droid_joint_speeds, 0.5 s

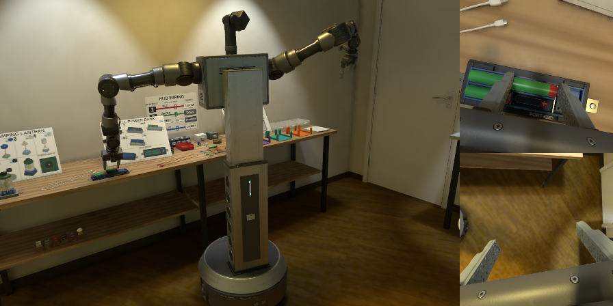R joints 56 139 -60 89 -69 33 -146, 103 -777 512, 41 -14 -90, 37 -88 30, 110. L joints 54 88 -130 90 12 -12 -79, 273 698 47, 44 18 -88, 24 -97 -8, 64. Torso joints 877. Base. Camera -1634 553 623, 92 -28 -28, -31 -95 -4

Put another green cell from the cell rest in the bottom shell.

[0.00, 0.00, 0.00, 0.00, 0.00, 0.00, 0.00, 0.00, -0.02, -0.03, -0.01, -0.02, 0.03, -0.01, 0.02, 0.51, 0.000, 0.000, 0.000, 0.000]
